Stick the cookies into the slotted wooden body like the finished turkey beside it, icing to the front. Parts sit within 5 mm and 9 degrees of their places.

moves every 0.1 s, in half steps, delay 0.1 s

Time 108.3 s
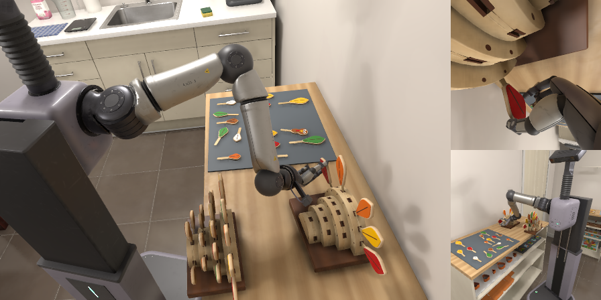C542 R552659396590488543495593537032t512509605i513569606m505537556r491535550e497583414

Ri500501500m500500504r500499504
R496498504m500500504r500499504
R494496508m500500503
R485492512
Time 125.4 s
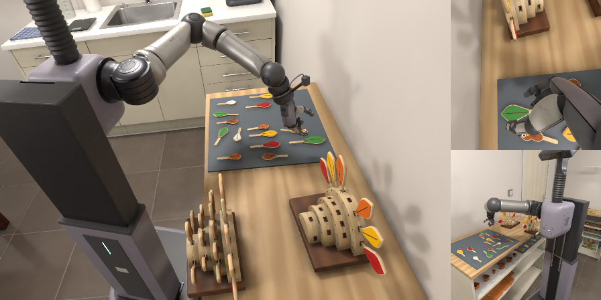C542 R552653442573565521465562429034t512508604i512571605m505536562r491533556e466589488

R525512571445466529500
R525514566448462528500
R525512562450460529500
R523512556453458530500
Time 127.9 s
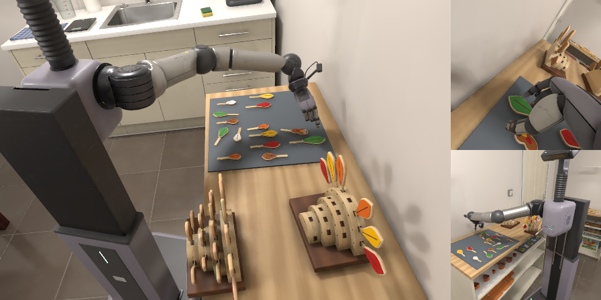C542 R561661450534594501502500400034t512508604i512571605m505536562r491533556e470607468

B489497499
hold
hold
hold
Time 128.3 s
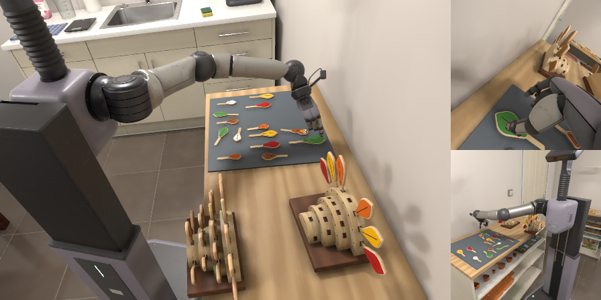C542 R561661446534594501502500400034t512508604i512571605m505536562r491533556e470608466

hold
hold
hold
hold
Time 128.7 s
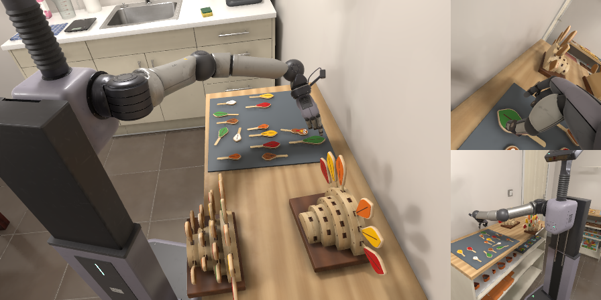C542 R561661445534594501502500400034t512508604i512571605m505536562r491533556e470608466

hold
hold
R496532500
R492564503
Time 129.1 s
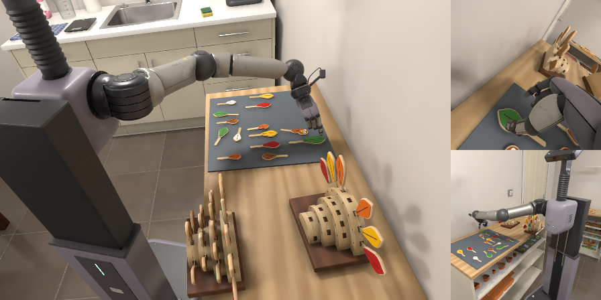C542 R561662445534594501502500400034t512508604i512571605m505536562r491533556e470608465

R492574503
R495560502
R498538499
R496524498
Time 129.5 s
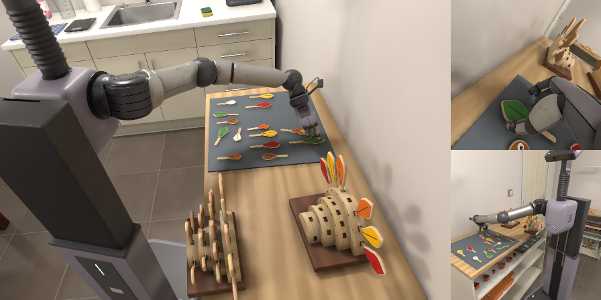C542 R560672446534594501502500400034t512508604i512571605m505536562r491533556e471614463

R498512499
R498506499
hold
Rt501500500
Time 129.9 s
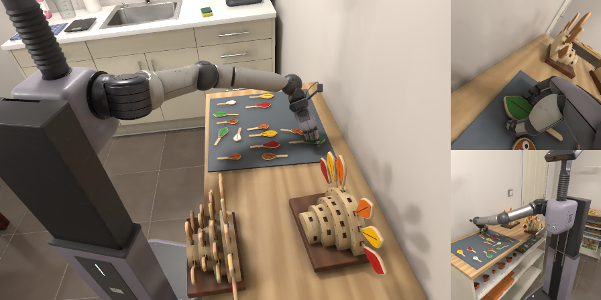C542 R560675446534594501502500400034t512507604i512571605m505536562r491533556e471615463

Rt501504500i501496500
Rt500505500i500495500
Rt500505500i500495500
Rt500505500i500495500
Ri500495500
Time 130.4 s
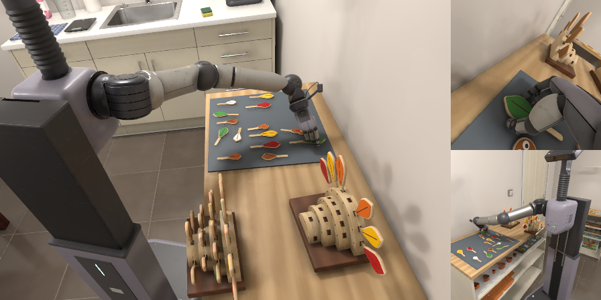C542 R561675446534594501502500400028t513511605i512566605m505536562r491533556e471615463

Rt499504500i500495500
Rt500503500i501497500
Rt500508499i501493499m500500498r500501498
Rt500512498i501489498m500500497r500500497
hold
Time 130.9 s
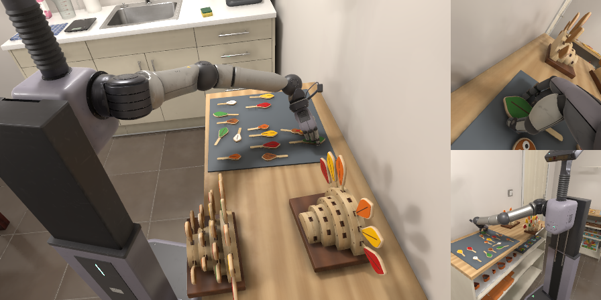C542 R561675446534594501502500400026t513512605i513564605m505536561r491534555e471615463

Rt500513498i501488498m500500497r500500498
Rt500509499i501492499m500500497r500500498
Rt500506500i501495500r500500498
Rm500500498r500500498
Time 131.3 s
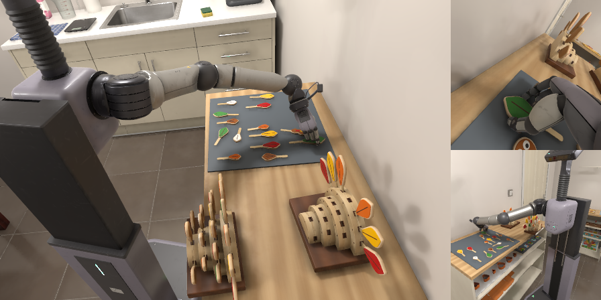C542 R561675446534594501502500400025t513513604i513564605m505537557r491534551e471615463

Rr500501498
R498496499t500507499i500492499
R498490499t500505499i500493499r500501499
R498480499
R498468499i501494499
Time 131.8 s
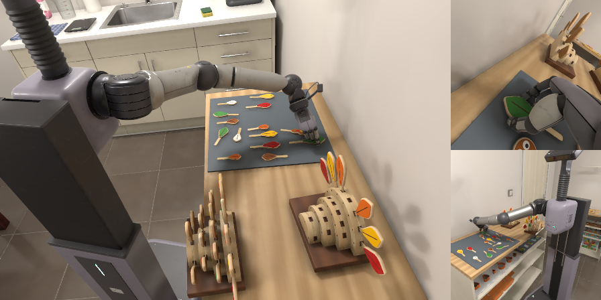C542 R561674446534594501502500400026t513512604i512564606m505537556r491535549e471614463

R497450501t501506499
R497428501
R496428498
R496446498
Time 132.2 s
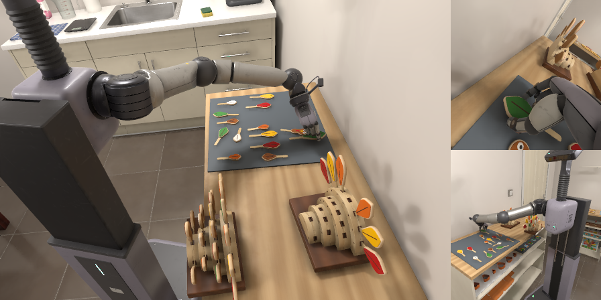C542 R561666446534594501502500400026t513512604i513564605m505537556r491535549e470609465

hold
hold
hold
hold
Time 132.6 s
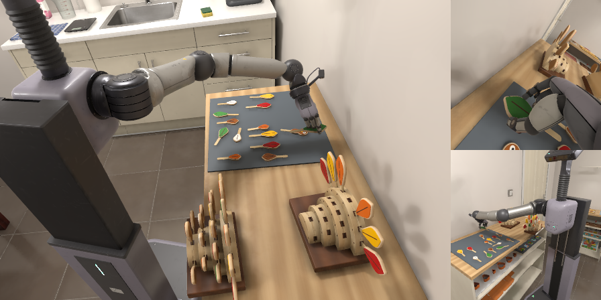C542 R560662446534594501502500400026t513512604i513564605m505537556r491535549e469608466

B496502500
R498498499 B485506500
B470511500
B459515500
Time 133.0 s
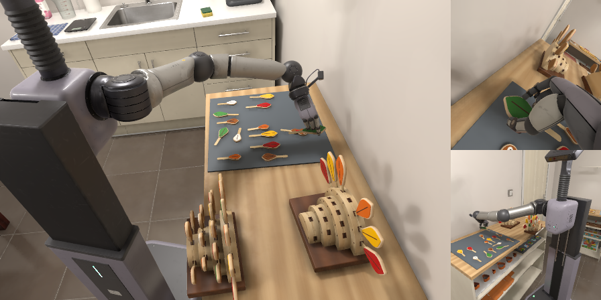C542 R558662442534594500502499400026t513512604i513564605m505537556r491535549e466608461

B457516500
B465513500
B480507500
hold
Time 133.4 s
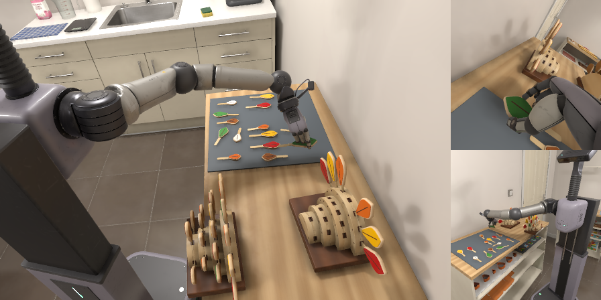C542 R547661426535594501502501400026t513512604i513564605m505537556r491535549e457608448

hold
hold
hold
hold
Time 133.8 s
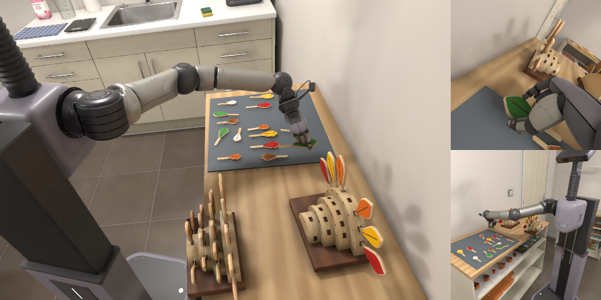C542 R549662428534594501502500400026t513512604i513564605m505537556r491535549e458608448

hold
hold
R496498500
R481490497
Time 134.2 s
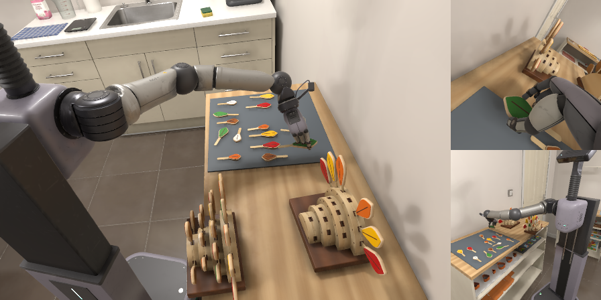C542 R549662428534594501502500400026t513512604i513564605m505537556r491535549e457608448

R463482497
R438470494500500496500
R417462487500500491500
R402452473502500479500
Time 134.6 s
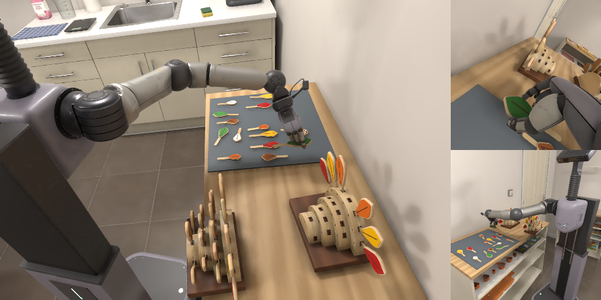C542 R541658427536593501502500400026t513512604i513564605m505537556r491535549e449605453

R398444458504498466500
R412440440505498451500t500507500i500493499
R432440426505498442500t500509500i500492499m500501499
R457440411505498437500t500506500i500494499
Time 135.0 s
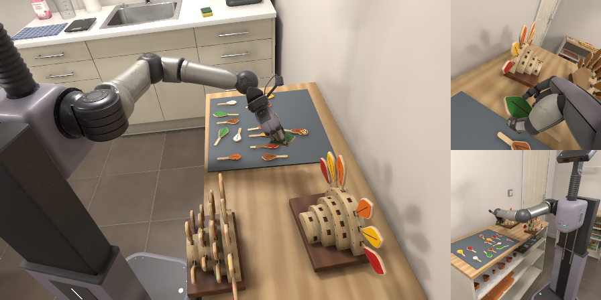C542 R527649420556583504504503400026t513512604i512564605m505537556r491535549e429602460

R476440405504498435500t501507499
R491444411503498441500t501508499i501493499
R499452417503500450500t500506499i501494499
R505458424502502456500m500500501e513522497
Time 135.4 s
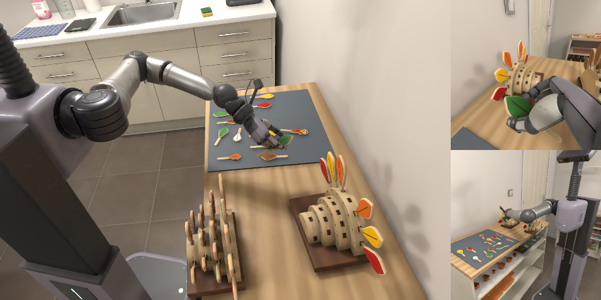C542 R526640406580560508507504400026t514512604i512564605m505538555r491535549e424599460

R514458415503502454500e510606485
R523454404503500445500
R536450397505496437500t500508500
R545448393505494433500t501509499i501492499m500500499
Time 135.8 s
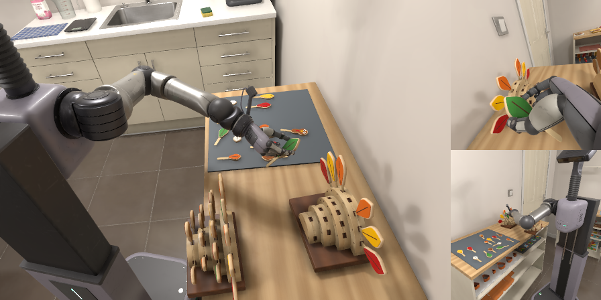C542 R530633391593536507506503400026t513512604i512564605m505538556r491535549e427620456

R551452394505492433500t501510499i501491499m500500498r500501499
R554458397505494433500t501511499i501490499r500501498
R554468402505494431500t500512498i501488498m500500498
R553476408505496431500
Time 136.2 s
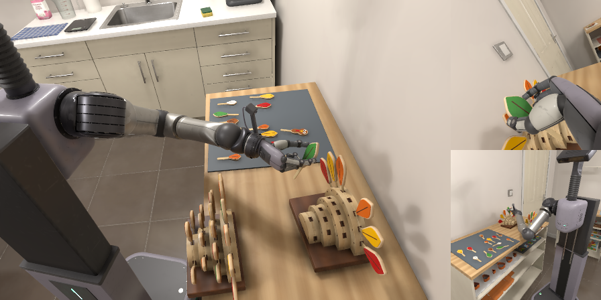C542 R539625375599499511511502401025t513513605i512564605m505538554r491536548e435646436

R556490416506496438500
R562500426505498449500t500510499i501489499
R564510443504498466500t501509499i501491499
R564516463t501505500i501494500
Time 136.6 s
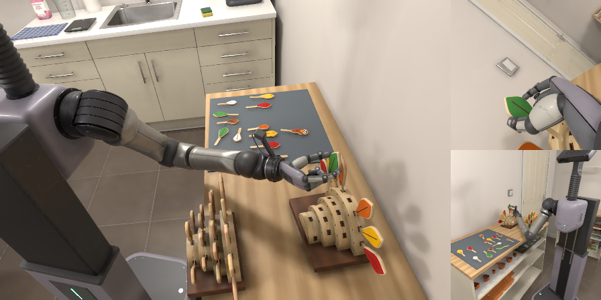C542 R549623362594469512513501401025t513513604i512564605m505538553r491536547e443656417

R553522480501500494500i501494499m500500501r500500501
R509506496m500500502
Rt500506499r500499502
R503508495
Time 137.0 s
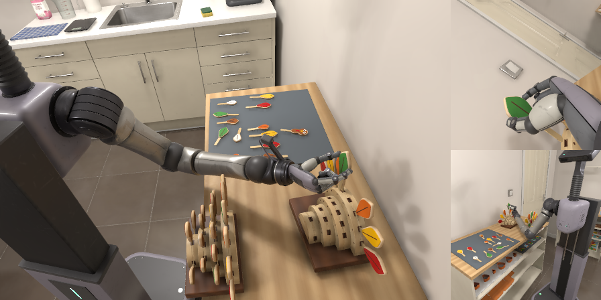C542 R551621362593465513514500401026t513512605i513564605m505537555r491536548e447655414

Rm500500501
R499508493
R513510491502500501500
hold
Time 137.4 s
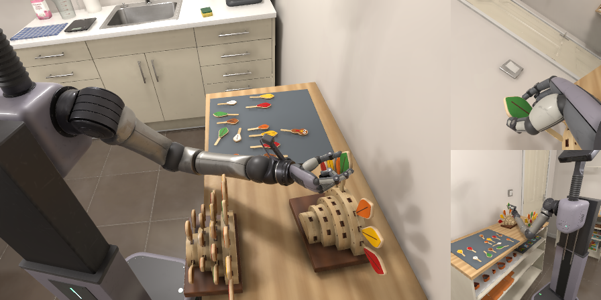C542 R551621362593465512514501401026t513512604i513564605m505537556r491535549e446655415

hold
R510506494
R508502497
R509496500
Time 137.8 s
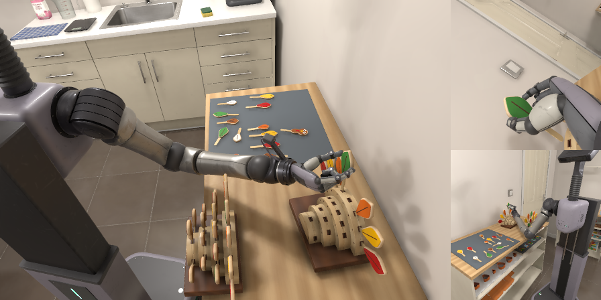C542 R552621362592464513514501401026t513512604i513564605m505537556r491535549e447655415

R508490506
R503484508
hold
hold
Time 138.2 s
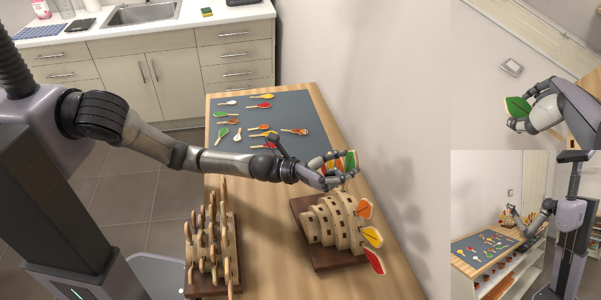C542 R553620363593465512513501401026t513512604i513564605m505537556r491535549e447654416

R496498503
R500500500
R498498499
R496494496500502500500
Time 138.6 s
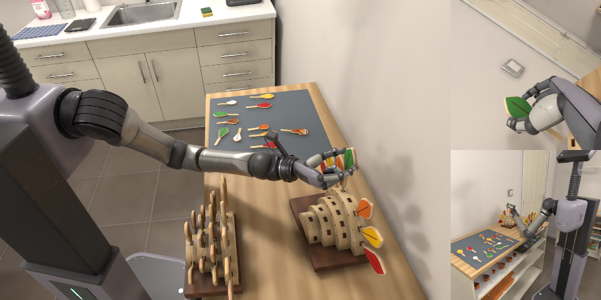C542 R553620363593465512514501401026t513512604i513564605m505537556r491535549e447654417

R492488489500508500500
R488480480500514500500
R482474473500520500500
R477468466500524500500
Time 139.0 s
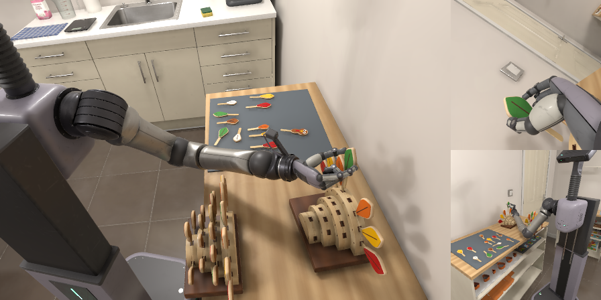C542 R552617360593465507508501400026t513512604i513564605m505537556r491535549e449652420

R472464461500528500500
R469460460500530500500
R466460461500530500500
R466464465500528500500e530442547
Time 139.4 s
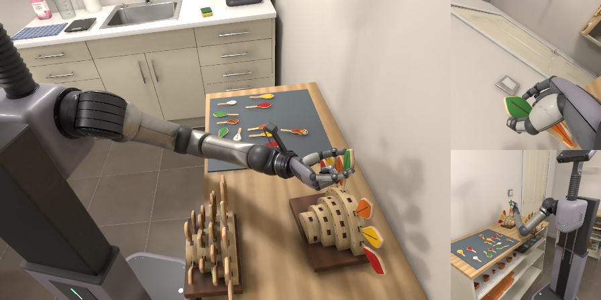C542 R548611354593465492492501400026t513512604i513564605m505537556r491535549e454644427

R468468470500526500500e529438544
R474474480501520498500e529436544
R482480487500514500500e528436539
R491490496e526436533
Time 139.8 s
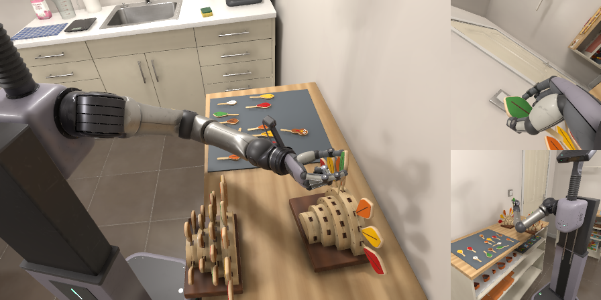C542 R543607349592465480480501402026t513512604i513564605m505537556r491535549e458635433

R499498502498498499500e529426532
R506508510500492500500e534410530
R516516517500486500500e541396525
R525526526499478502500e545392513
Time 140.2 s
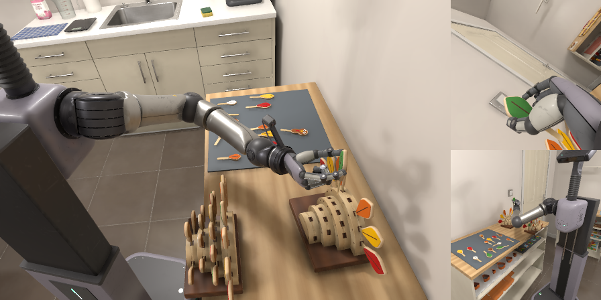C542 R544607350592464482482501402026t513512604i513564605m505537556r491535549e463622438

R530536533499472502500e545400500
R535542542500466500500e538418490
R534546548500464500500t500507500e533440483
R529542548500464500500e528458480
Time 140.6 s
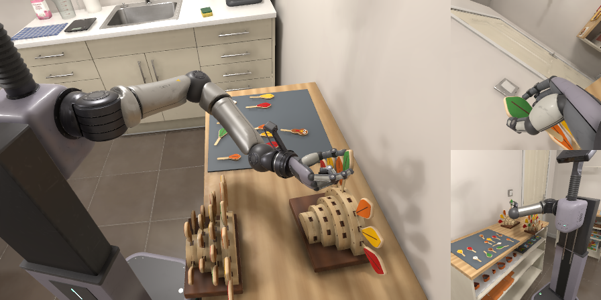C542 R549614356594465498498501400026t513512604i513564605m505537556r491535549e469608438

R523536543500470500500e523472480
R515526532500476500500e517484484
R509516522
hold
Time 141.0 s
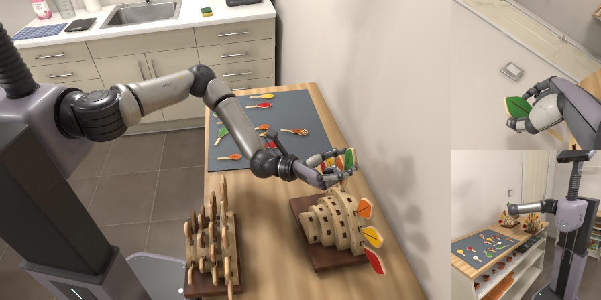C542 R553619363593465511512501401026t513512605i513564605m505537556r491535549e472604435

hold
R497498501
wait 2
R506514492
R514532485499500502500
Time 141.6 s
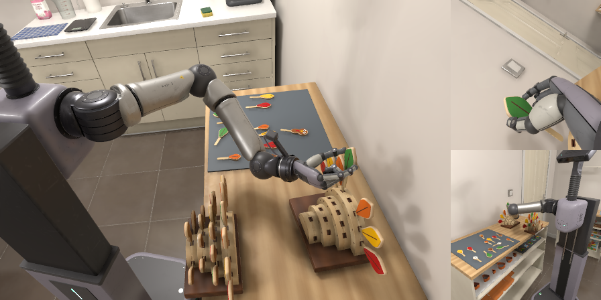C542 R553619363593465512513501401026t513512605i513564605m505537556r491535549e473604435

R519542480
R518538482
R511524487
hold
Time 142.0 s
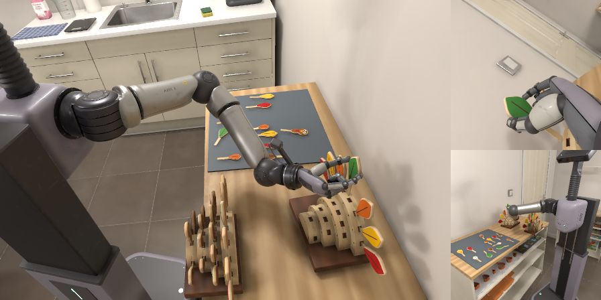C542 R556626360593465512513500401026t513512605i513564605m505537556r491535549e475608431

hold
hold
hold
R497502501
R497506501
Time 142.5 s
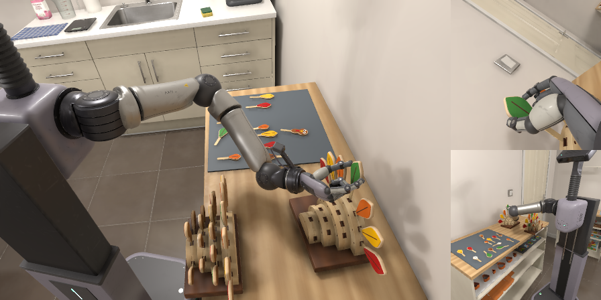C542 R557627360593466512513500401026t513512605i513564605m505537556r491535549e475609430

R497510501
R497512501
hold
hold
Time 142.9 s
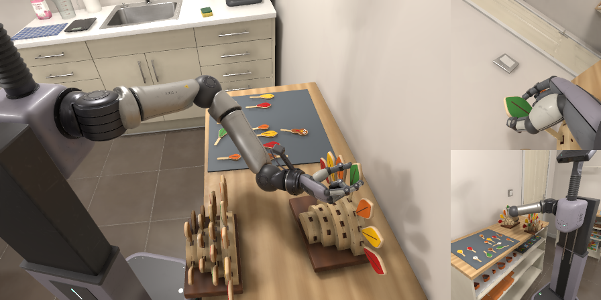C542 R557629360593466512513500401026t513512605i513564605m505537556r491535549e475610430

hold
hold
R498510499
R498522499
R498532499e508512484
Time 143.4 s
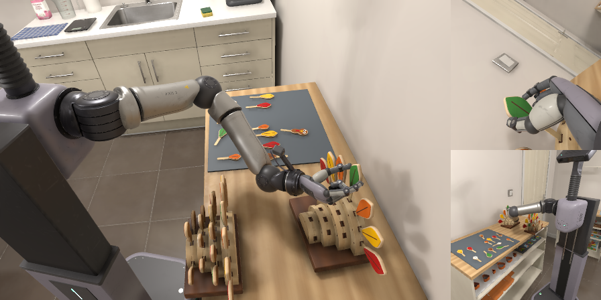C542 R557630360593466512513500401026t513512605i513564605m505537556r491535549e475611429

R500532500
R499526502
R497516501t501505500i500496500
Rt500502500i500499500
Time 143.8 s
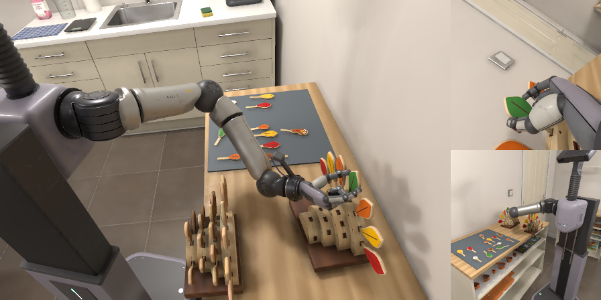C542 R557635360593466512513500401026t513512605i513564605m505537556r491535549e476612428

R497502501t500499500i500501500
Rt500498500i500502500
Rt500498500
hold
Rt500497500i500502500
